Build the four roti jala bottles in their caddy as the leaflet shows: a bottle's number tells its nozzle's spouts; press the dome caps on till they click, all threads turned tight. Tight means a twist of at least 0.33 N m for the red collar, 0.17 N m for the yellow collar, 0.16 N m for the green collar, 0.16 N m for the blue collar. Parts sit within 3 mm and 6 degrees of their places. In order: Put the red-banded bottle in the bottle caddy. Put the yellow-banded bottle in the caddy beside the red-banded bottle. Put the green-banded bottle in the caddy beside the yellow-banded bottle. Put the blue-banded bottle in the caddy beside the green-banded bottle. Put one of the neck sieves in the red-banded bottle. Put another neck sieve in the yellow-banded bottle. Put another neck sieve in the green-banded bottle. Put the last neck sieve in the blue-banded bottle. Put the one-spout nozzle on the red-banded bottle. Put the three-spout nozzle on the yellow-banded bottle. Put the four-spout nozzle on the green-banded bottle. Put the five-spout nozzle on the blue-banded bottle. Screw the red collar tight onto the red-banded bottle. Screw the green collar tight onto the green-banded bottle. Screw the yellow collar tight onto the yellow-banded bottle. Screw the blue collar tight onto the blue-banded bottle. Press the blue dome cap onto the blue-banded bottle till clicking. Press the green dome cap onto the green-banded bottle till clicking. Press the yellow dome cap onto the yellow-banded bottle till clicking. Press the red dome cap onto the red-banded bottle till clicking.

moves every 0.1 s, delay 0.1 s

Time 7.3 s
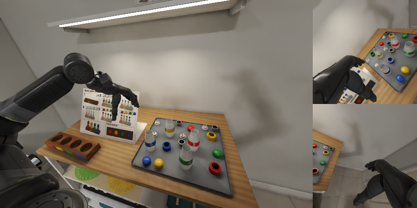C529 R593525278500600500563500578096t515488623i521606624m504606625r487607622l472604602e615526210 L463561349500600500437500422096t515512623i521394624m504394625r487393622l472396602e385547299

Li502500500m502500500r502561465l506557491
Lr503545448l507557463
Ll504530455
Ll500506469
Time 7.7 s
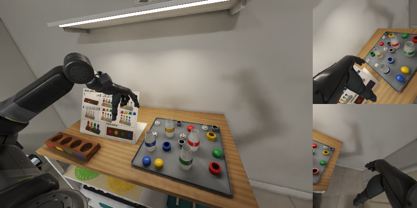C529 R593525278500600500563500578096t515488623i521606624m504606625r487607622l472604602e615526210 L463561349500600500437500422096t515512623i523394624m506394625r489458587l478456591e385547299

Ll500498489
L501498499t500499500m500501500r500500496l501499496
L503491499500501500500
L507482499500502500500i500505501m500502500
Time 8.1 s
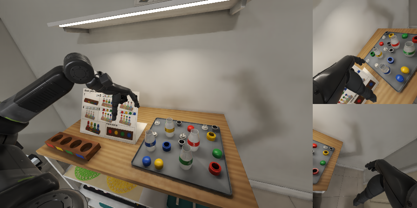C529 R593525278500600500563500578096t515488623i521606624m504606625r487607622l472604602e615526210 L463561349500600500437500422096t515512623i523394624m506394625r490460569l479461561e385547299

L518480499500506500500t500494501i500510501m500507500
L532486500500510500500t500489501i500514501m500512500e545538562
L544493500500514500500t500485501i501512500m500512500e561541567
L553498500500517500500t500487500i501511500m500512500e565532558
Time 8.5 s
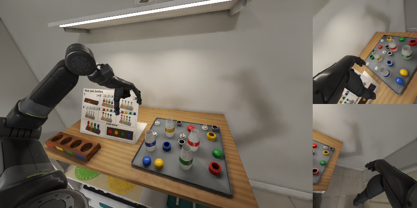C529 R593525278500600500563500578096t515488623i521606624m504606625r487607622l472604602e615526210 L469555349500600500432500427086t515505624i523406626m506402625r490460566l479461560e393555313

L558501499501519501500t500488500i500510500m500512500e557515542
L559502498501519501500t500493500i500504500m500506500e552506532
R499499498500500500500 L559502498501519500500t500495500i500503500m500505500e550504526
R499499498 L557503499500519500500t500497500m500501500
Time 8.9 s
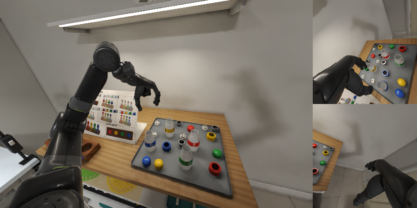C529 R593525278500600500563500578096t515488623i521606624m504606625r487607622l472604602e614526209 L489556349500600500417500445058t515490624i524418626m506416625r490460566l479461560e416563331

L558504500500520500500t501489499i499506499m500505499r500499498l500500498
L557505499500519500500t500499500i500501500m500501500r500499500l500501500
L557508498501519499500m500501500
L555514498501518499500r500500501l500500501
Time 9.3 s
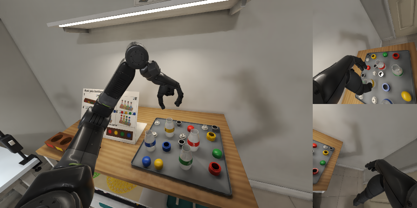C529 R593525278500600500563500578096t515488623i521606624m504606625r487607622l472604602e614526210 L511557349499600500405499468047t516482624i523422625m506420625r490460565l479461559e436565339

R500499498 L551523499501517499500
L543533499500514499500
L533542499500511499500
L521547499500507499500
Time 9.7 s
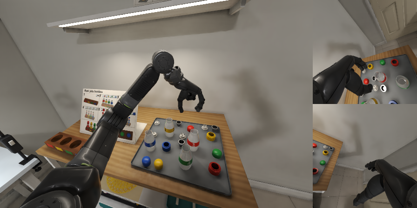C529 R593525278500600500563500578096t515488623i521606624m504606625r487607622l472604602e614526210 L531566350500600500401500490052t515486624i524420626m506419625r490459566l479461560e450569341

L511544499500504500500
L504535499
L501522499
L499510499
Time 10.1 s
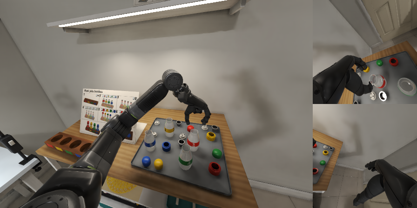C529 R593525278500600500563500578096t515488623i521606624m504606625r487607622l472604602e614526209 L537583350499600500400499497052t515487624i524420626m506419625r490459566l479461560e451578339

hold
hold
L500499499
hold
